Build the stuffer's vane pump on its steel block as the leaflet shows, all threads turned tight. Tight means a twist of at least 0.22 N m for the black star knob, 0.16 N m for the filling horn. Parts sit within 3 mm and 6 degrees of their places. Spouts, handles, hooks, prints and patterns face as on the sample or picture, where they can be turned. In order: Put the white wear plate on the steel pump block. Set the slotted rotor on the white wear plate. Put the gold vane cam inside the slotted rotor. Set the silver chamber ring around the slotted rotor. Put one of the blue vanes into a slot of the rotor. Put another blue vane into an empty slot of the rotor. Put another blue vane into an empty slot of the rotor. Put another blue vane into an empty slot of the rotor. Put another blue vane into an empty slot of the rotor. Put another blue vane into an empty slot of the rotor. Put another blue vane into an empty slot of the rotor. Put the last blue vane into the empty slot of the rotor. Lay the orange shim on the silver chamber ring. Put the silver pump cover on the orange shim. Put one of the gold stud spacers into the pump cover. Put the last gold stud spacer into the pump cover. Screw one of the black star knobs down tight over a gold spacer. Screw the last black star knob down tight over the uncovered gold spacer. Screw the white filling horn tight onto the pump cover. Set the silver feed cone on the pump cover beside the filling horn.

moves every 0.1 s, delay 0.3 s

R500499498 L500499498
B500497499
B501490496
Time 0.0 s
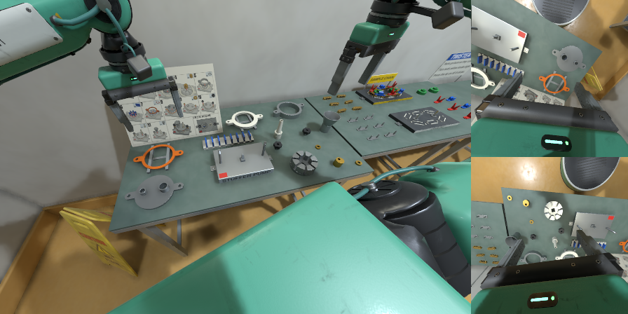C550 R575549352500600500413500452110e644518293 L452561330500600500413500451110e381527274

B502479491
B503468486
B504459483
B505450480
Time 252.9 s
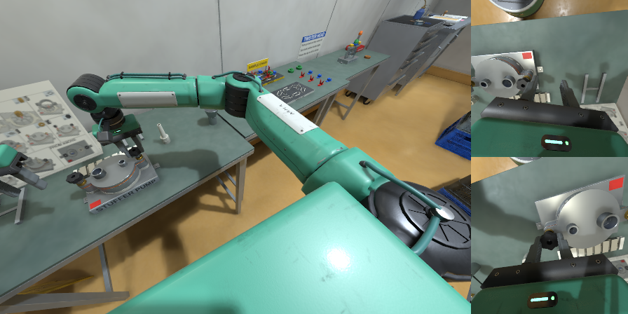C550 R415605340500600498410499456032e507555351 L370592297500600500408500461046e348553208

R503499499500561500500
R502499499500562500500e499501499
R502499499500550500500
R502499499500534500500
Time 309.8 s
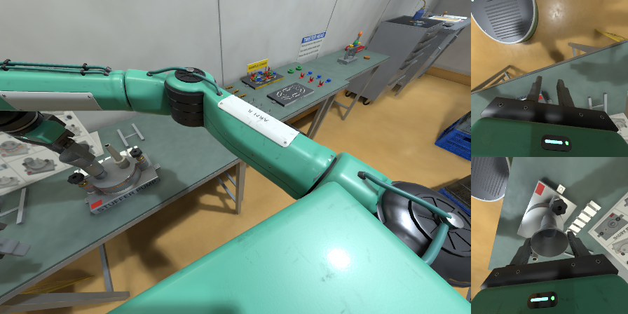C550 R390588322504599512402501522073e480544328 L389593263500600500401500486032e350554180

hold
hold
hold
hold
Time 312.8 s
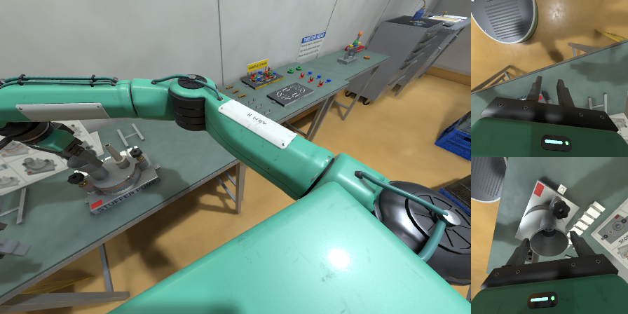C550 R391595322503599512403500523084e480548329 L389593263500600500401500486032e350554180

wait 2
R501491500
R502482500e500489497
R505468499e500481497
R512459499e505476501
R526461499499500501500e518472514
R540472499498500501500e531476526
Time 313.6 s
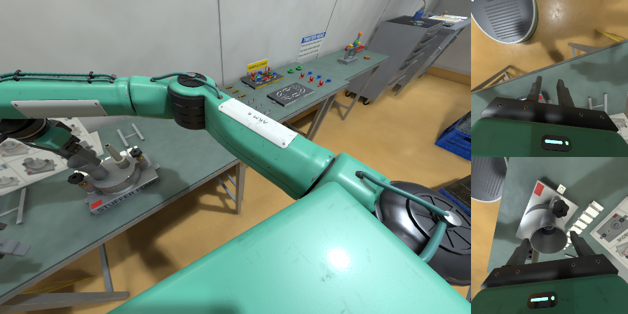C550 R391592322503599512403500523084e481546329 L389593263500600500401500486032e350554180

R551485499497500500500e540487533
R555495498497500500500e543488532
R556500498497500500500e545491530
R556500497497500500500e544498528
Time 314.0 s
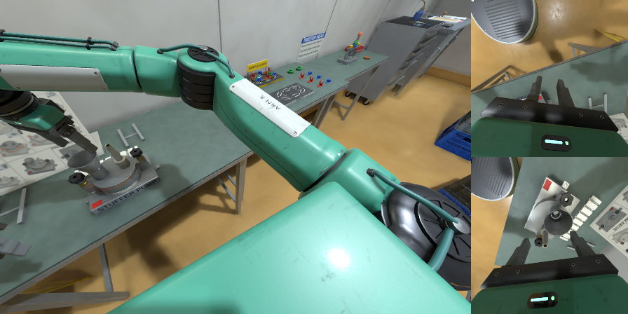C550 R399577322502599511403499523084e489535335 L389593263500600500401500486032e350554181

R556501497497500500500e544503526
R555501498497500500500
R556500498497500500500
R556500498
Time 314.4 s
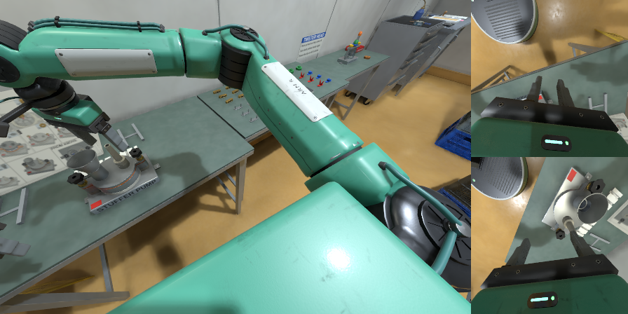C550 R421575321501600508403499522084e507532348 L389593263500600500401500486032e350554180

R556501497497500499500
R556500497497500499500
R556500498497501500500
R556501498497500500500
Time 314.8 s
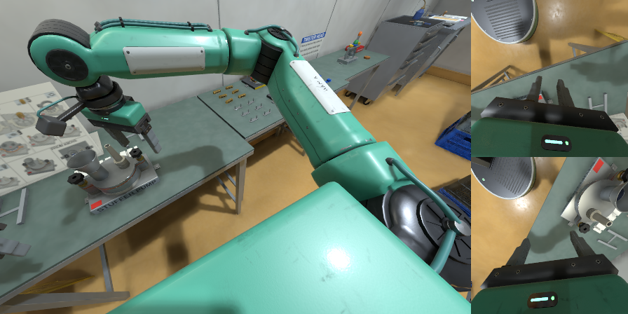C550 R443576321500600505403499522084e526533357 L389593263500600500401500486032e350554180

R555501497497500500500
R555500497497500500500
R554500497e553505500
R550502498498500500500e550506497
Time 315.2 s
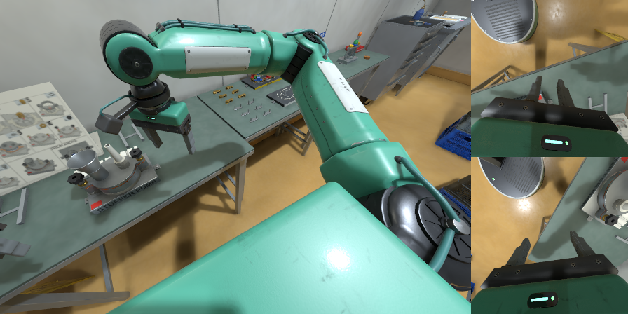C550 R465576320500600502403499522084e546536362 L389593263500600500401500486032e350554180

R534507498e535509498
R517511499e519510500
R505509500499500499500
hold
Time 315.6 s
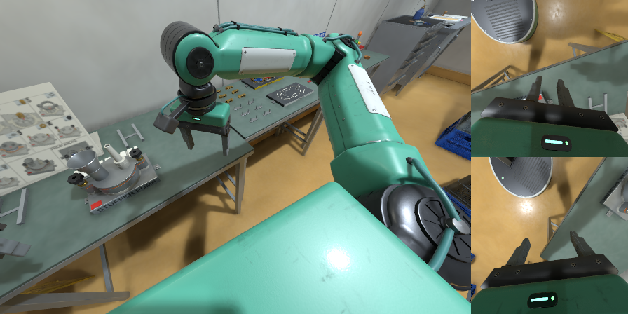C550 R486576319499600499403499522084e567538363 L389593263500600500401500486032e350554180

R501500499
hold
hold
hold
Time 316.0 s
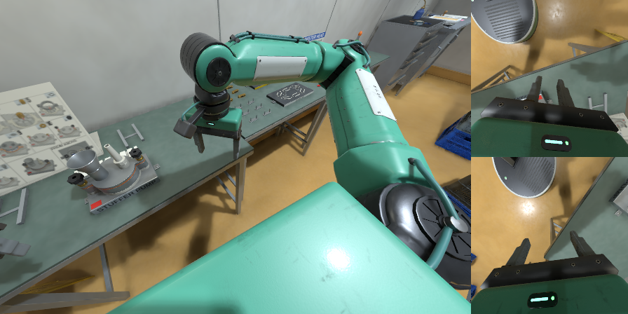C550 R491579319499600498403500522084e572541362 L389593263500600500401500486032e350554180

hold
R500500500
hold
hold
hold
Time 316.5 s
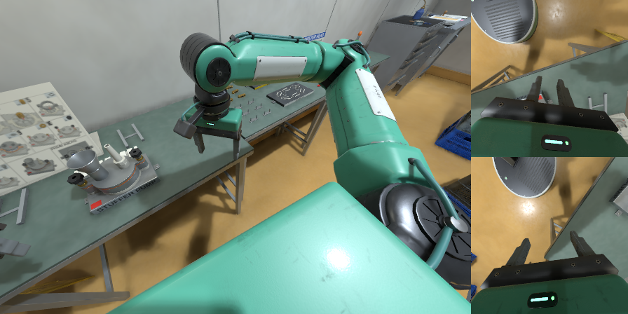C550 R491579319499600498403500522084e571541362 L389593263500600500401500486032e350554180

hold
hold
hold
hold
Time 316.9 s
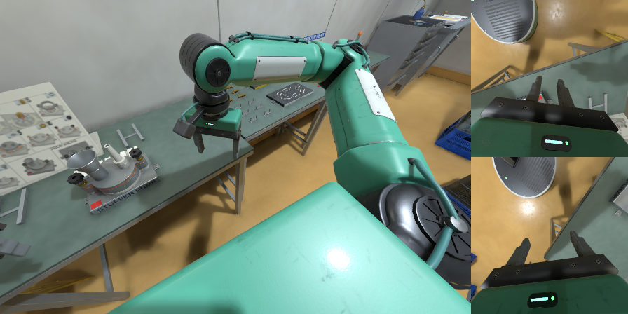C550 R491579319499600498403500522084e571541362 L389593263500600500401500486032e350554180

hold
hold
hold
hold
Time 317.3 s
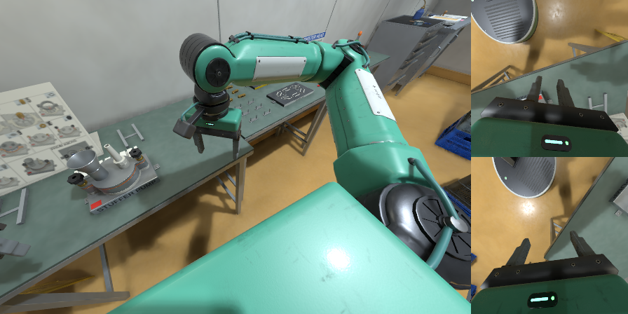C550 R491579319499600498403500522084e571541362 L389593263500600500401500486032e350554180

done
